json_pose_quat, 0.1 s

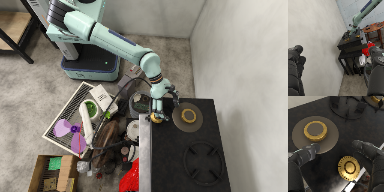R 689 -768 779, 48 -53 -70, -65 -75 11, 80, tips 0 -50 176, 15 48 178, -15 56 178. L 557 37 1011, 39 -92 -7, -86 -34 -38, 152, tips 0 92 177, 15 -91 178, -15 -91 178. Camera 533 -1012 1481, 2 41 -91, 100 5 5
{"right": {"position": [0.689, -0.768, 0.779], "rotation": [0.184, 0.871, -0.304, 0.340], "gripper": 0.080, "thumb": [0.000, -0.050, 0.176], "index": [0.015, 0.048, 0.178], "middle": [-0.015, 0.056, 0.178]}, "left": {"position": [0.557, 0.037, 1.011], "rotation": [0.258, 0.519, -0.515, 0.632], "gripper": 0.152, "thumb": [0.000, 0.092, 0.177], "index": [0.015, -0.091, 0.178], "middle": [-0.015, -0.091, 0.178]}}

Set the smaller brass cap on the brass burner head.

{"right": {"position": [0.643, -0.771, 0.782], "rotation": [0.182, 0.872, -0.325, 0.318], "gripper": 0.083, "thumb": [0.000, -0.053, 0.177], "index": [0.015, 0.052, 0.178], "middle": [-0.015, 0.051, 0.178]}, "left": {"rotation": [0.257, 0.519, -0.515, 0.632]}}
